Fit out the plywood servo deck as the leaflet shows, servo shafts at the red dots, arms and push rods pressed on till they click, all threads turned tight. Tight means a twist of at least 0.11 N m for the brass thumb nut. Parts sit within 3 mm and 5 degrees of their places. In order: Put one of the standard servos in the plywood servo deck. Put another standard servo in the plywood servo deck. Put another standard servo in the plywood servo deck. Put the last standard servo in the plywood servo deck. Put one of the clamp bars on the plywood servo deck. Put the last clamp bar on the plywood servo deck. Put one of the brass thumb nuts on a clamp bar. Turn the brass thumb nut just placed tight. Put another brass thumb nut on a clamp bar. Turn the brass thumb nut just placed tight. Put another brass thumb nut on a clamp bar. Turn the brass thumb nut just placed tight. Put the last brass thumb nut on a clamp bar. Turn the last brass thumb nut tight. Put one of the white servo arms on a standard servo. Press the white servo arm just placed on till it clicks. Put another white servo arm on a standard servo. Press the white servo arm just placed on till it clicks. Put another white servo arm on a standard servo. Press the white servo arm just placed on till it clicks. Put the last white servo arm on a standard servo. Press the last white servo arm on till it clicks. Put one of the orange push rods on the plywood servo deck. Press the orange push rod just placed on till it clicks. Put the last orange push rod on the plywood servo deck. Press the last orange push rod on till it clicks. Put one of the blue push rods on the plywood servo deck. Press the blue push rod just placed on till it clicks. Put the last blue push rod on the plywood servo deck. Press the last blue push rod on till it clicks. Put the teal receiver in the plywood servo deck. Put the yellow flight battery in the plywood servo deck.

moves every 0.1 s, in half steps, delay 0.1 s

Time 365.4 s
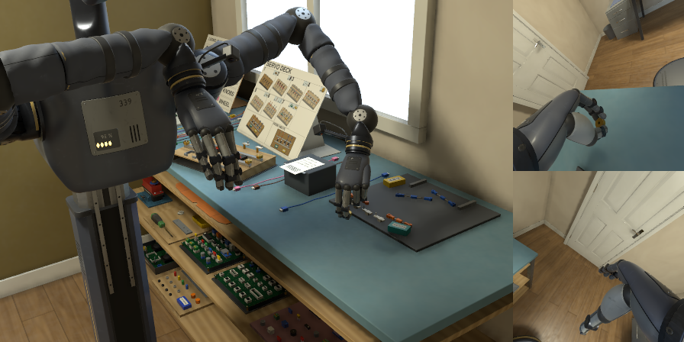C523 R484590478500600500552500415096t515488623i521606624m504606625r487607622l472604602e407542448 L550655558499600500534500594011t515468624i524443625m506438626r490457556l478458550e529557629

B455500500
B451500500
B446500500
B442500500
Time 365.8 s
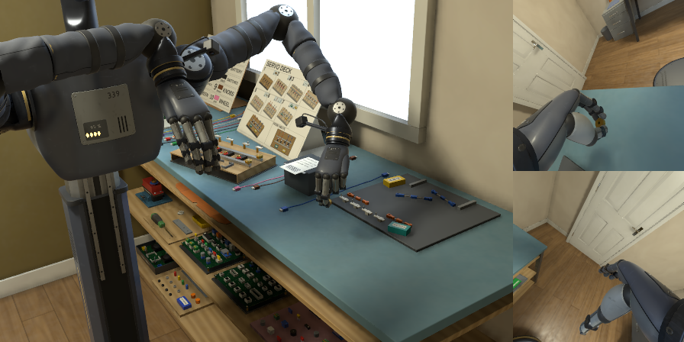C523 R473590495500600500552500415096t515488623i521606624m504606625r487607622l472604602e397542464 L539655575500600500534500594011t515468624i524443625m506438626r490457556l478458550e519557646

B439500501
B436500501
B433500501
B431500501
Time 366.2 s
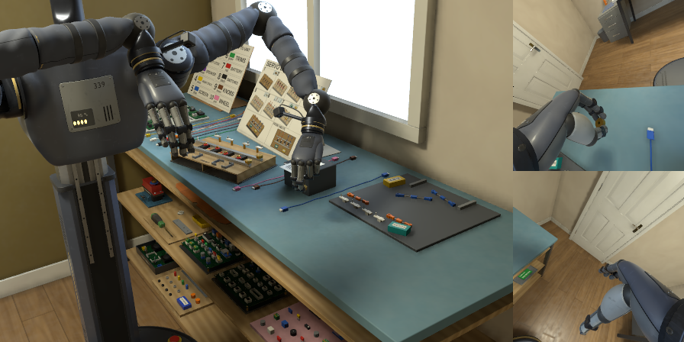C523 R459590518500600499552500415096t515488623i521606624m504606625r487607622l472604602e384542486 L526655598500600500534500594011t515468624i524443625m506438626r490457556l478458550e505557668

B429500501
B427500500
B425500500
B425500500
